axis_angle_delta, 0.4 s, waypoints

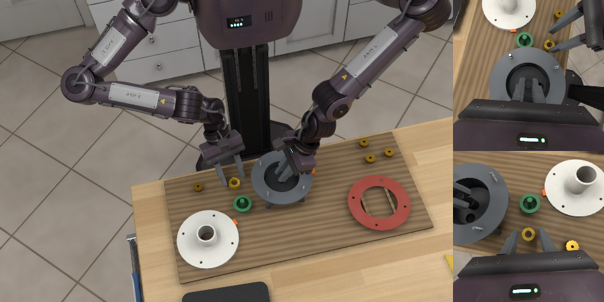R 424 -126 51, 52 14 -84, 27 -96 0, 44. L 466 4 88, 7 -45 -89, -99 -15 0, 14. Base. Camera 1159 -160 1366, -53 2 -85, 17 98 -8

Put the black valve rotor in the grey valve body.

right position: 0.4 0.3 -2.2; rotation: 0.07 0.11 0.99 0.5
left position: 0.0 0.0 0.0; gripper: 0.0
base: 0.0 0.0 0.0
